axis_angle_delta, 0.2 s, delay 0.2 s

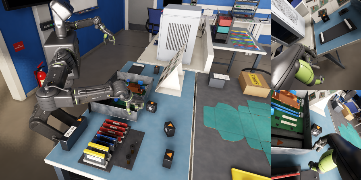R 392 -456 107, 1 0 -100, 85 53 1, 36, tips 15 21 125, 23 72 125, 6 72 125, -10 40 66, -21 39 60. L 347 400 194, 0 0 -100, -97 26 0, 37, tips 15 -11 124, 15 -83 125, 6 -44 74, -10 -40 66, -21 -39 59. Base. Camera 225 -1188 745, 19 81 -56, 98 -21 3

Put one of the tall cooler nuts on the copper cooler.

right position: -2.2 -9.9 -1.4; rotation: -0.03 -0.01 -1.00 8.4; gripper: 3.6; thumb: 0.0 0.0 0.0; index: 0.0 -0.1 0.0; middle: 0.0 0.0 0.0; ring: 0.0 0.0 0.0; little: 0.0 0.0 0.0
left position: 0.0 0.0 -0.1; gripper: 3.7; thumb: 0.0 0.0 0.0; index: 0.0 0.0 0.0; middle: 0.0 0.0 0.0; ring: 0.0 0.0 0.0; little: 0.0 0.0 0.0
base: 0.0 0.0 0.0
